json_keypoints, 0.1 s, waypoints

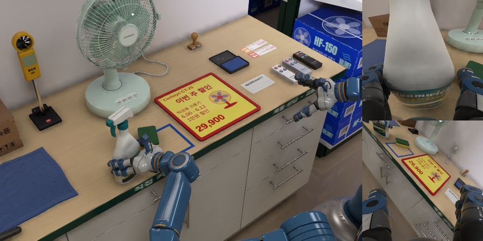R 423 -244 1099, 78 44 -45, 61 -69 38, 115, tips 0 -72 116, 15 70 117, -15 70 117. L 627 288 1002, 91 29 -31, 30 -95 0, 114, tips 0 69 116, 15 -68 118, -15 -68 118. Camera -249 735 1995, 60 -45 -66, -60 -80 -1
{"right": {"points": [329.3, -296.9, 1153.1, 381.3, -197.0, 1074.0, 463.9, -290.3, 1125.0], "thumb": [0.0, -71.6, 115.8], "index": [15.3, 70.4, 117.4], "middle": [-15.3, 70.4, 117.4]}, "left": {"points": [518.4, 253.6, 1038.7, 647.5, 224.2, 1001.8, 606.8, 352.0, 1001.4], "thumb": [0.0, 68.5, 116.1], "index": [15.2, -68.3, 117.6], "middle": [-15.2, -68.0, 117.7]}}

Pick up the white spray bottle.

{"right": {"points": [328.9, -297.0, 1153.5, 380.9, -197.1, 1074.5, 463.4, -290.5, 1125.4]}, "left": {"points": [518.4, 253.5, 1038.8, 646.3, 227.9, 1001.8, 608.1, 348.0, 1001.5], "thumb": [0.0, 64.3, 116.0], "index": [15.2, -66.1, 117.4], "middle": [-15.2, -63.6, 117.6]}}
